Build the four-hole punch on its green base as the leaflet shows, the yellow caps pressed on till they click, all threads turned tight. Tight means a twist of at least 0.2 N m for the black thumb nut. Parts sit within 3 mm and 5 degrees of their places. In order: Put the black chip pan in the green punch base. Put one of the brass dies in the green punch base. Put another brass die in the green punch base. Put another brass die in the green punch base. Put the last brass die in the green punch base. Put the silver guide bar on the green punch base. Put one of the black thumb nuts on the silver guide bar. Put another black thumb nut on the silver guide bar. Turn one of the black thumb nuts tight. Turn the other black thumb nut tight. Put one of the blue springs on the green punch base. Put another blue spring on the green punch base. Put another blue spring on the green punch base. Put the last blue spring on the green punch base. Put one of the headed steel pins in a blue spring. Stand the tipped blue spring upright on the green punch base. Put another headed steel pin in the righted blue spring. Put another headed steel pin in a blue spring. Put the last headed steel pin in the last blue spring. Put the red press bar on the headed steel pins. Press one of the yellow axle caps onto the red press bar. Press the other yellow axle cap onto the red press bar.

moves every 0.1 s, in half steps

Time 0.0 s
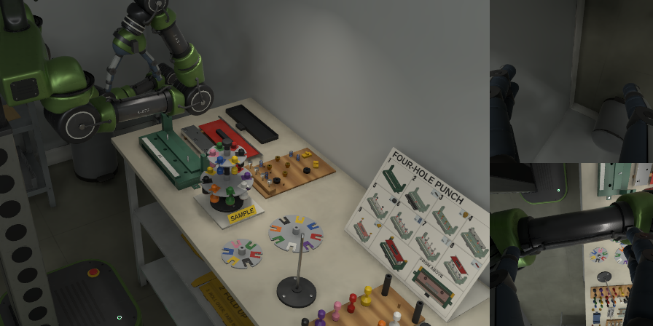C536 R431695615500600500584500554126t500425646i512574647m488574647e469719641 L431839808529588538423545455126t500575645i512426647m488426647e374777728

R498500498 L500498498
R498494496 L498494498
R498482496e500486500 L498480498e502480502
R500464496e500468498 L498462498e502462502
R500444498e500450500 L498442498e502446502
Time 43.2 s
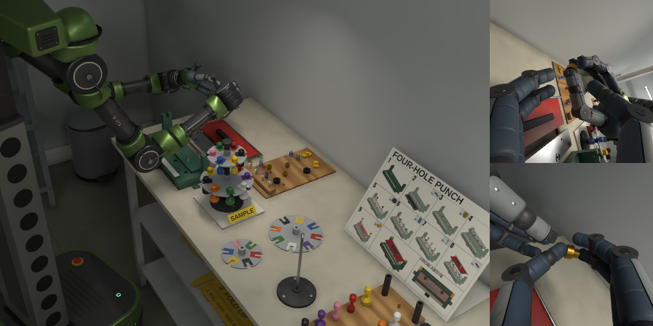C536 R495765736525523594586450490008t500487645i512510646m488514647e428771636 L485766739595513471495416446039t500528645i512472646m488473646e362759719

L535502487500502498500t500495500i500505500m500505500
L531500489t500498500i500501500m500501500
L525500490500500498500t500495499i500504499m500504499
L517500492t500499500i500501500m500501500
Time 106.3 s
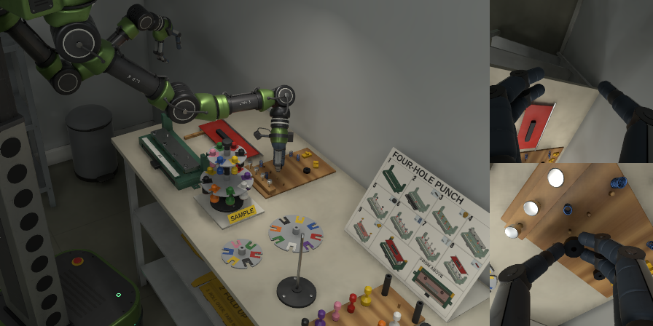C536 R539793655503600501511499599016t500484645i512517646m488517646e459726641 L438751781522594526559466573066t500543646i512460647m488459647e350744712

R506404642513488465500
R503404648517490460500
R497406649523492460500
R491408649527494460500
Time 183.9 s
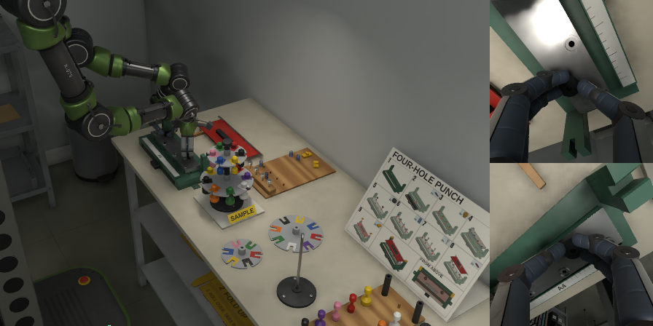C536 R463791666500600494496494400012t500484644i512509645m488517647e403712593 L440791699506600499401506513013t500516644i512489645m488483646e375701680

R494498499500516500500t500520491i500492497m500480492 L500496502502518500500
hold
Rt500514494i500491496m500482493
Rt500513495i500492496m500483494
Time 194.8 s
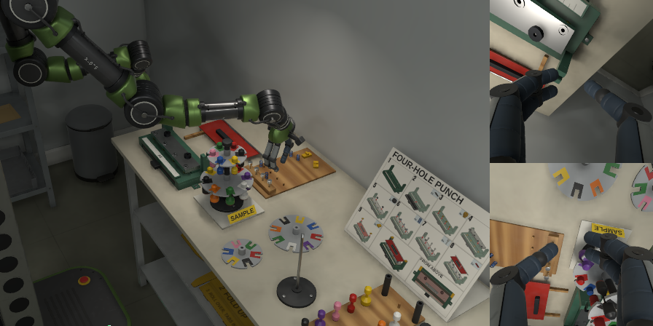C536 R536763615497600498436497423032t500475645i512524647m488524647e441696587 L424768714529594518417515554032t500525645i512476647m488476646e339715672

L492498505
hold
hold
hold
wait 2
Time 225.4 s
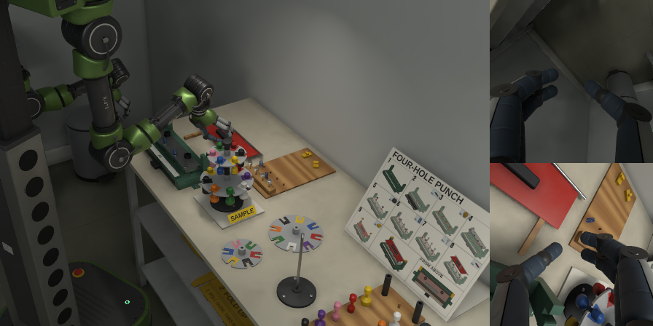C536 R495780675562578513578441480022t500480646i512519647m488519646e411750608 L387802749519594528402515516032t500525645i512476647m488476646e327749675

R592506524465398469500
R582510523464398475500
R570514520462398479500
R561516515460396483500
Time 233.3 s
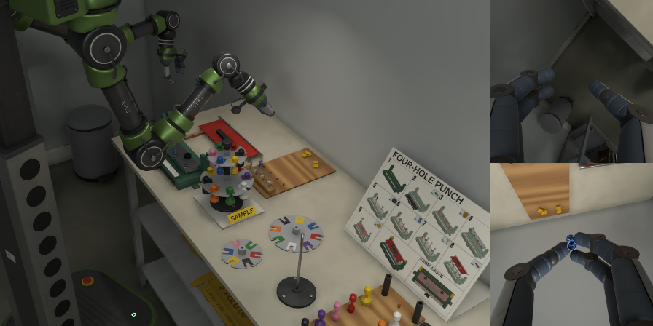C536 R530742653540577550442480579002t500490645i512512647m488505646e437746605 L446777779522594527464533413042t500530645i512471647m488471646e379709717

B482453462
B486465471
B492481484
B497491491
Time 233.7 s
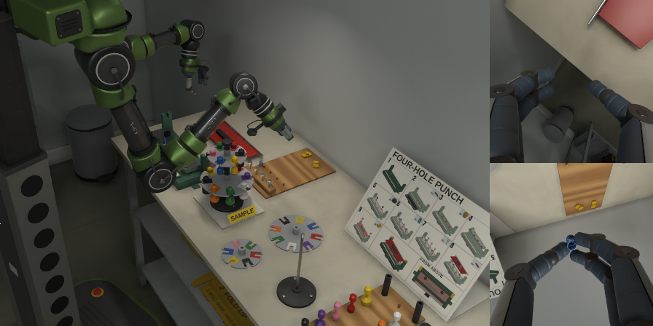C536 R541742627543577548447479582002t500490645i512512647m488505646e445746584 L465776759523594526457534416042t500530645i512471647m488471646e397709701

B497486487
B494471475
B491456464
B489448459
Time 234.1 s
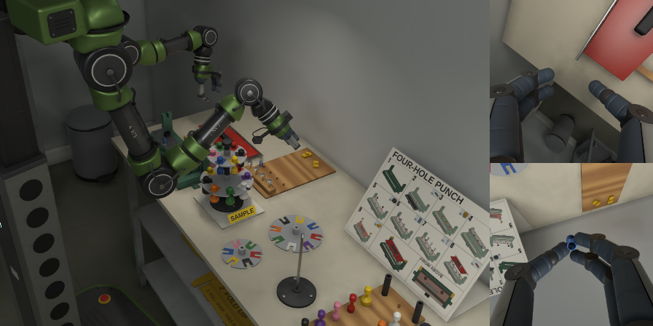C536 R549742607547577543454480586002t500490645i512512647m488505646e450746571 L483778744526594523451533419042t500530645i512471647m488471646e409709691

B489447459
B490455465
B494469475
B497486488
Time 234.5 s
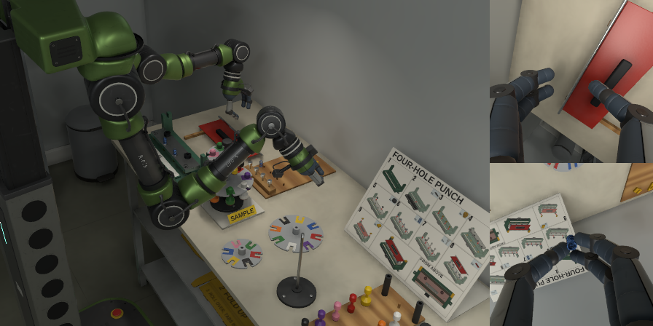C536 R560743574550577540461478590002t500490645i512512647m488505646e458746547 L507776716527594522444534424042t500530645i512471647m488471646e429709671

B499492492
B500483485
B499466473
B498453464
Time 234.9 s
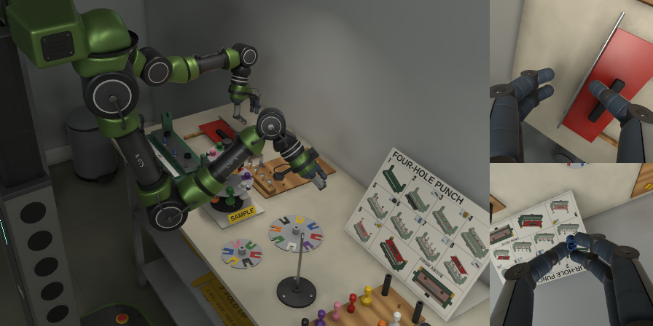C536 R563741562553577536466481592002t500490645i512512647m488505646e461746538 L518778707529594518441533426042t500530645i512471647m488471646e438709663

B497447460
B497448461
B498456467
B499470477
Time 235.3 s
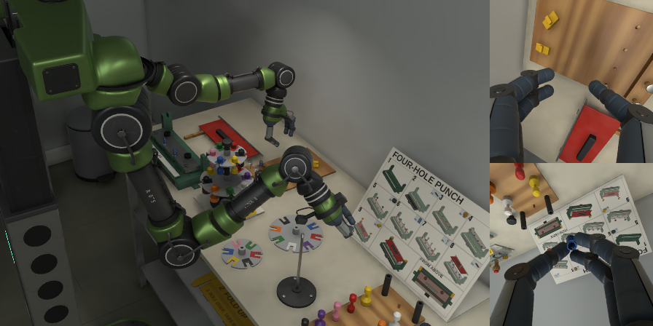C536 R575743521556577531476478595002t500490645i512512647m488505646e468746513 L544777670530594517433534434042t500530645i512471647m488471646e459709639

B499487489
hold
hold
hold
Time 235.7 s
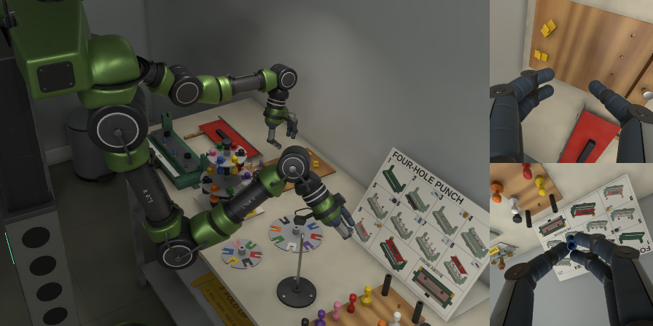C536 R573742521557577530477480595002t500490645i512512647m488505646e469746509 L544777671531594516433533434042t500530645i512471647m488471646e462709635

hold
hold
hold
hold
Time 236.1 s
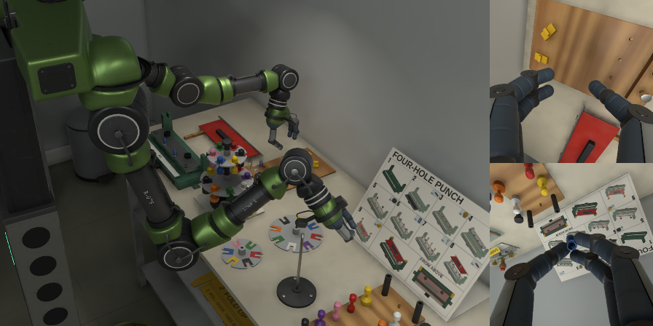C536 R574742520556577530477479595002t500490645i512512647m488505646e469746508 L546777669531594516432533434042t500530645i512471647m488471646e462709635

hold
hold
hold
hold
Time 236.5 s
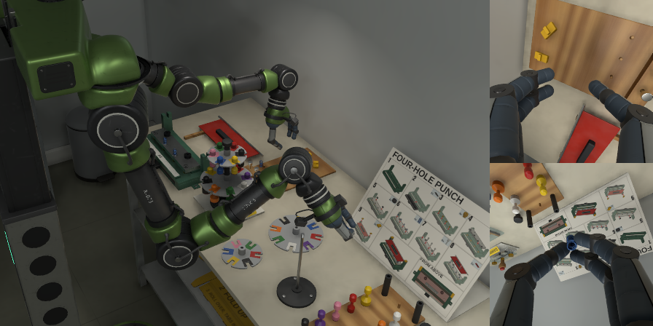C536 R574742520556577530477479595002t500490645i512512647m488505646e469746508 L545777670531594516432533434042t500530645i512471647m488471646e462709635

hold
L490500503498484498500
L481502510496464498500
L468508521492440499500
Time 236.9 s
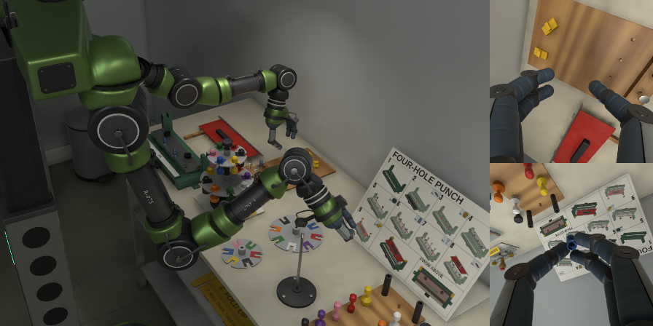C536 R574742520556577530477479595002t500490645i512512647m488505646e469746508 L544777670529594518440533427042t500530645i512471647m488471646e461710635

L458514526488422499500
L448520527484410501500
L444524523480406504500
L441526517476406506500
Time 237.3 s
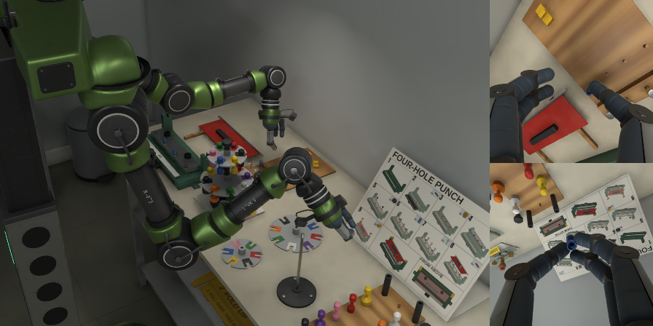C536 R574742520556577530477479595002t500490645i512512647m488505646e469746508 L537781674519596522479526406042t500530645i512471647m488471646e455716636

L441530509471406509500
L442534499467408511500
L445538491465412511500
L450542484467424511500
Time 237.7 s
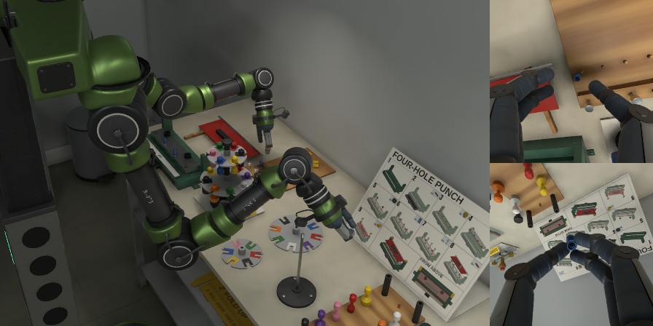C536 R574742520556577530477479595002t500490645i512512647m488505646e469746508 L529785675506599513520511403042t500530645i512471647m488471646e449721638

L462540481471438511500
L475530486481460508500
hold
Rt500502500i500494498
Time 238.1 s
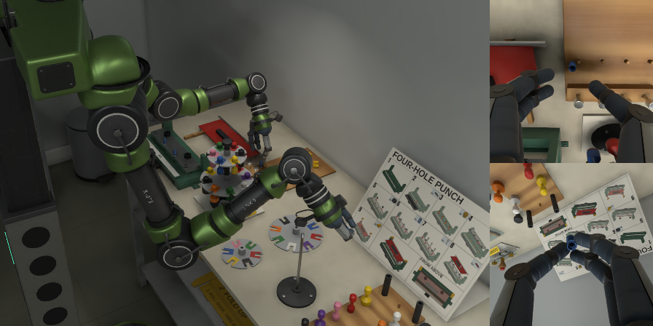C536 R574742520556577530477479595002t500489645i512512647m488505646e469746508 L524791672500600501546501411042t500530645i512471647m488471646e445724639

hold
hold
hold
Rt500504498m500499499 L498514498500500498500t500496500i500504500m500503500
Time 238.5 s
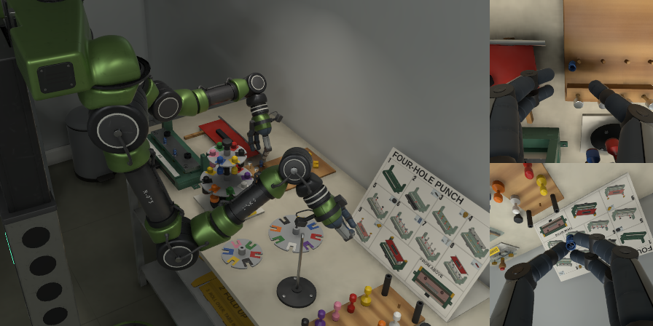C536 R574742520556577530477479595002t500489646i512511646m488505646e469746508 L524791672500600500547501411042t500530645i512471647m488471646e445724639

Ri500494498 L498530498t500495500i500505500m500504500
Rt500505498m500498500 L498546496t500495500i500505500
Rm500499500 L500550498t500495500i500505500m500504500
Rt500504499 L500546498t500495500i500505500m500504500
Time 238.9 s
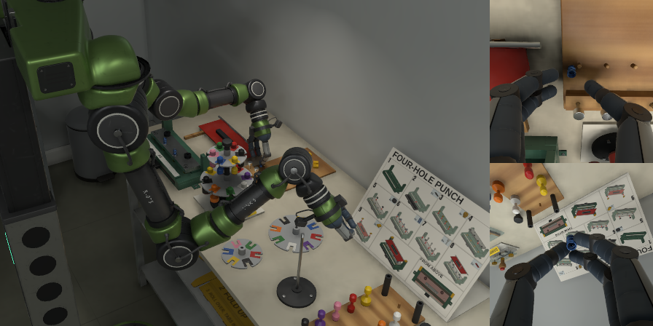C536 R574742520556577530477479595001t500490645i512511647m488503645e469746508 L524798672500600500547500412031t500524645i512477647m488475646e446723639

L498536498t500495500i500505500m500504500
L498522498t500495500i500505500m500504500
L498512498t500495500i500505500m500504500
Lt500495500i500505500m500504500
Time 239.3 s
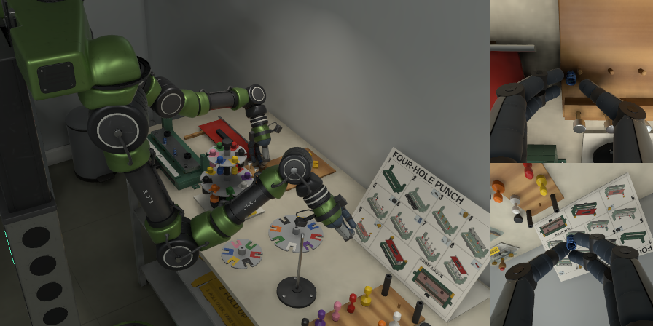C536 R574742520556577530477479595001t500490645i512511647m488503645e469746508 L524802672500600500547500412020t500518645i512483647m488480646e447721640

Lt500495500i500505500m500504500
Lt500495500i500505500m500504500
Lt500495500i500505500m500504500
Lt500495500i500505500m500504500
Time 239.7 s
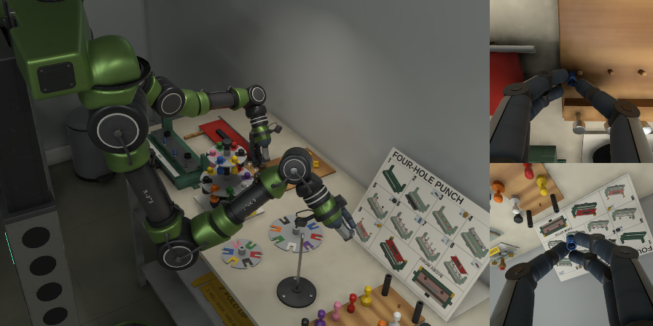C536 R574742520556577530477479595001t500490645i512511647m488503645e469746508 L524802672500600500547500412010t500513645i512488647m488484646e448721640

Lt500495500i500505500m500504501
L496492498t500501500i500500499m500504501
L496486498i500500499m500505500
L496470498t500501499m500506499
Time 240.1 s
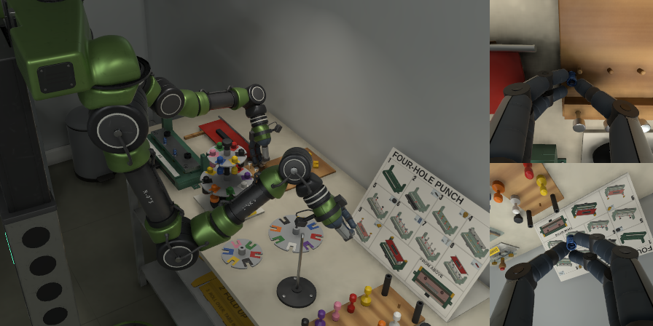C536 R574742520556577530477479595001t500490645i512511647m488503645e469746508 L524801672500600500547500412007t500513646i512488647m488489647e447722640

R496498504500498500500 L494458501m500506500
R482494526498488502500 L481454510500496502500m500505500
R467490555495476506500 L464458521501492506500t500499500i500501500m500500499
R448486595491460509500 L445464533503486510500t500496499i500504499m500501499
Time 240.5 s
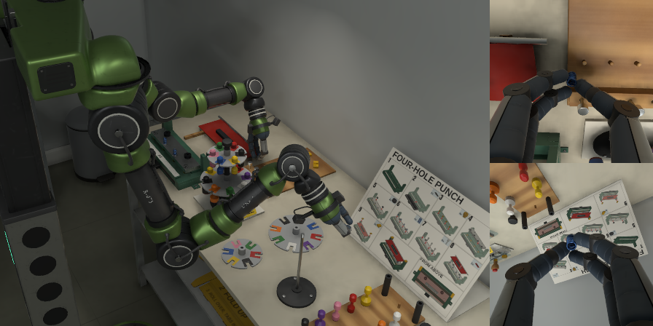C536 R572742523554578532473480594001t500490645i512511647m488503645e469746509 L522795673500600500548501412005t500513645i512488647m488494647e444724639

R434482624487448513500 L433468540503484512500t500494498i500505498m500501498
R426480645487438513500 L429470542503480512500m500502499
R423480651487436513500 L425472541503478510500i500505498m500502499
R421480653487434511500 L425474539505476510500
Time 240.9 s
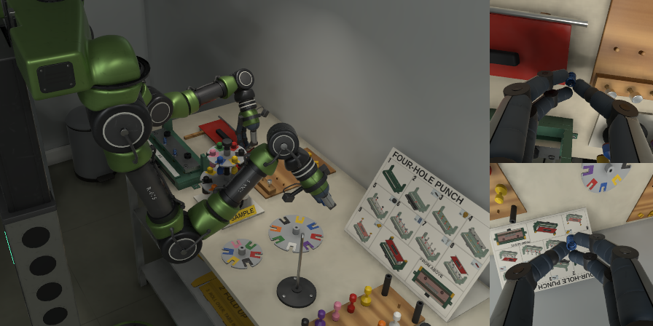C536 R560739547536584541445484582001t500490645i512511647m488503645e469746513 L511790680493600502557505418001t500510645i512488647m488495645e438729639

R419480652485434511500 L423476539505474510500t500497499i500506498
R417480652485436509500 L423478537505472508500
R415480652485436509500 L421478537505472508500
R413482652487438507500 L421478535504470506500
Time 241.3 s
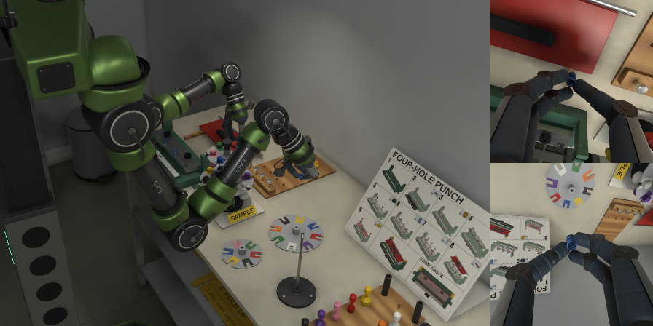C536 R547736571517589542421487559001t500490645i512511647m488503645e471744521 L499787686489599503568510428001t500510645i512488647m488496645e431733638

R411484650487438507500 L419480533504470506500
R408486648487440507500 L418480531504468504500
R406488647486444505500 L418480527504466504500
R404490647486446505500 L418480525504466502500
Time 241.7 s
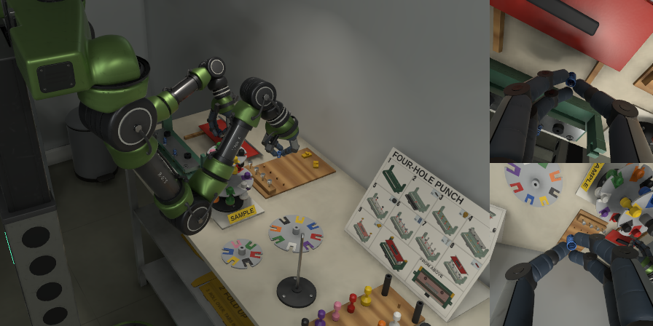C536 R535735591502592539408487536001t500490645i512511647m488503645e473741532 L488784691486599503578512439001t500510645i512488647m488496645e423737636

R402494645486448503500 L416480523504464502500
R398500643486452503500 L414482521504464500500
R396506639486454503500 L413482519504464500500
R391514636484458501500 L413484517506464497500
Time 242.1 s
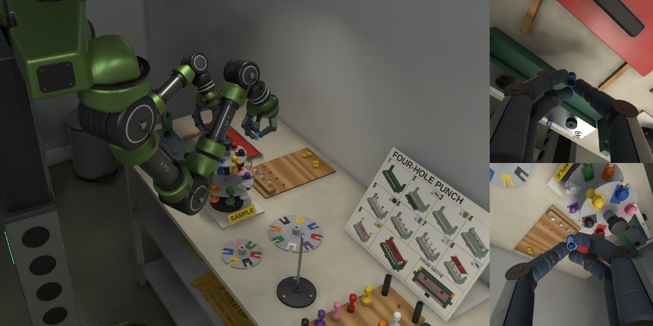C536 R519735614491595530401487511001t500490645i512511647m488503645e471736545 L475782695486599502588513455001t500510645i512488647m488496645e416741633

R389522634484460501500 L413484516506464497500
R387534628484464499500 L413486512506462496500
R384546622486468499500 L413486512506464496500
R383562612486472497500 L412488510505464494500
